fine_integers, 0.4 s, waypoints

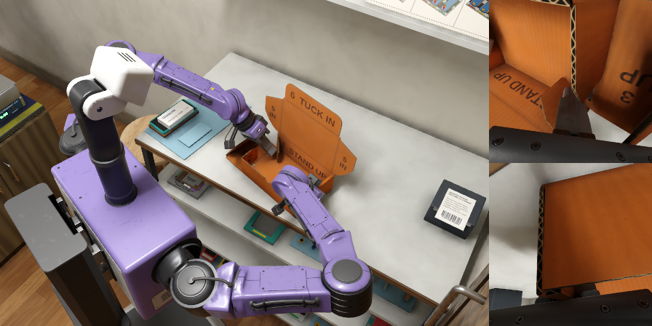R 542 -141 31, 61 3 -79, -4 100 0, 13. L 548 67 37, 37 -48 -80, 9 87 -49, 0. Base. Camera -122 -623 1131, 40 49 -77, 77 -63 0
54249,-14083,3086,-506,24820,214,1323,54762,6732,3722,-177,26593,-7173,0,0,0,0

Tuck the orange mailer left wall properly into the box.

54358,-14038,2981,-419,24778,228,776,57255,3640,3779,-246,26311,-4535,0,4,-1,4
